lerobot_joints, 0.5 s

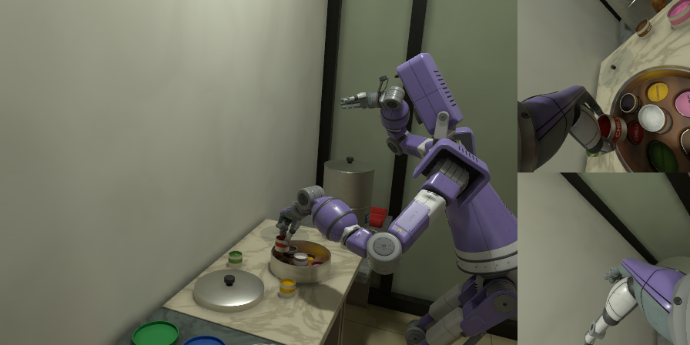R joints 103 53 -25 133 30 -115 138, 500 -290 548, 95 25 -17, 23 -97 -12, 96, tips 15 -12 123, 21 106 124, 4 106 125, -13 107 122. L joints 56 46 -23 105 56 -70 -34, 559 241 113, 31 21 -93, -56 83 0, 29, tips 15 -16 125, 14 -75 125, 6 -45 63, -10 -43 56. Torso joints 428. Base. Camera 98 1574 744, 37 -89 -27, -92 -39 3
{"right_j1.pos": 102.8, "right_j2.pos": 53.1, "right_j3.pos": -25.4, "right_j4.pos": 132.7, "right_j5.pos": 30.1, "right_j6.pos": -114.8, "right_j7.pos": 137.6, "right_grip.pos": 100, "right_thumb_x.pos": 15.0, "right_thumb_y.pos": -12.0, "right_thumb_z.pos": 123.1, "right_index_x.pos": 21.1, "right_index_y.pos": 105.6, "right_index_z.pos": 124.2, "right_middle_x.pos": 4.0, "right_middle_y.pos": 106.3, "right_middle_z.pos": 125.3, "right_ring_x.pos": -12.5, "right_ring_y.pos": 106.7, "right_ring_z.pos": 121.6, "left_j1.pos": 56.3, "left_j2.pos": 45.7, "left_j3.pos": -23.0, "left_j4.pos": 105.3, "left_j5.pos": 56.2, "left_j6.pos": -69.6, "left_j7.pos": -34.4, "left_grip.pos": 30, "left_thumb_x.pos": 15.3, "left_thumb_y.pos": -16.4, "left_thumb_z.pos": 124.6, "left_index_x.pos": 14.4, "left_index_y.pos": -75.4, "left_index_z.pos": 125.3, "left_middle_x.pos": 6.4, "left_middle_y.pos": -44.6, "left_middle_z.pos": 62.8, "left_ring_x.pos": -10.0, "left_ring_y.pos": -42.6, "left_ring_z.pos": 55.9, "t1.pos": 427.6, "forward.pos": 0.0, "left.pos": 0.0, "turn_left.pos": 0.0}

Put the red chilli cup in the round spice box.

{"right_j1.pos": 102.8, "right_j2.pos": 53.1, "right_j3.pos": -25.5, "right_j4.pos": 132.7, "right_j5.pos": 30.1, "right_j6.pos": -114.9, "right_j7.pos": 137.7, "right_grip.pos": 100, "right_thumb_x.pos": 14.9, "right_thumb_y.pos": -12.0, "right_thumb_z.pos": 123.1, "right_index_x.pos": 21.1, "right_index_y.pos": 105.6, "right_index_z.pos": 124.3, "right_middle_x.pos": 3.9, "right_middle_y.pos": 106.3, "right_middle_z.pos": 125.3, "right_ring_x.pos": -12.6, "right_ring_y.pos": 106.7, "right_ring_z.pos": 121.6, "left_j1.pos": 53.5, "left_j2.pos": 44.6, "left_j3.pos": -24.2, "left_j4.pos": 102.6, "left_j5.pos": 54.6, "left_j6.pos": -65.9, "left_j7.pos": -36.4, "left_grip.pos": 14, "left_thumb_x.pos": 16.2, "left_thumb_y.pos": -35.0, "left_thumb_z.pos": 121.4, "left_index_x.pos": 17.3, "left_index_y.pos": -58.0, "left_index_z.pos": 122.4, "left_middle_x.pos": 6.4, "left_middle_y.pos": -44.7, "left_middle_z.pos": 62.7, "left_ring_x.pos": -9.9, "left_ring_y.pos": -42.6, "left_ring_z.pos": 55.8, "t1.pos": 427.6, "forward.pos": 0.0, "left.pos": 0.0, "turn_left.pos": 0.0}
